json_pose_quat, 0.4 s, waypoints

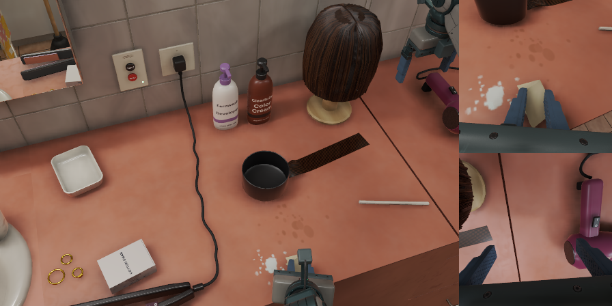R 724 -240 169, 0 0 -100, 0 -100 0, 110. L 419 193 17, 70 -32 -63, -42 -91 0, 23. Camera 43 469 947, 59 -20 -78, -32 -95 0
{"right": {"position": [0.724, -0.240, 0.169], "rotation": [0.000, 1.000, 0.000, 0.000], "gripper": 0.110}, "left": {"position": [0.419, 0.193, 0.017], "rotation": [0.091, 0.883, -0.195, 0.418], "gripper": 0.023}}

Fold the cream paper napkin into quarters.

{"right": {"position": [0.725, -0.240, 0.169]}, "left": {"position": [0.387, 0.192, 0.015], "rotation": [0.146, 0.849, -0.314, 0.400], "gripper": 0.025}}
